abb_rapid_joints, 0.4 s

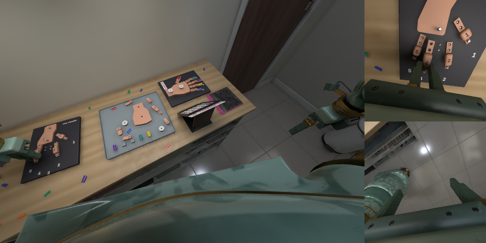R joints -47 56 57 124 115 -123 46, 236 -523 132, 0 0 -100, 0 -100 0, 110. L joints 49 86 -66 93 107 -79 -145, 373 547 54, 0 1 -100, 8 -100 -1, 16. Torso joints 329. Base. Camera 134 -14 547, 48 -10 -87, -21 -98 0
T_ROB_R: MoveAbsJ [-46.6,55.7,57.1,123.6,115.4,-123.0,46.3], vmax, fine, tool0;
T_ROB_R: g_MoveTo 110.0;
T_ROB_L: MoveAbsJ [49.2,85.6,-65.5,92.9,107.0,-79.1,-145.3], vmax, fine, tool0;
T_ROB_L: g_MoveTo 16.3;
Set_torso [328.8];
Set_base [0.0,0.0,0.0];

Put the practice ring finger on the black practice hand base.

T_ROB_L: MoveAbsJ [48.5,84.8,-65.8,92.3,106.1,-78.0,-146.0], vmax, fine, tool0;
T_ROB_L: g_MoveTo 0.3;
Set_base [-0.1,0.1,0.0];
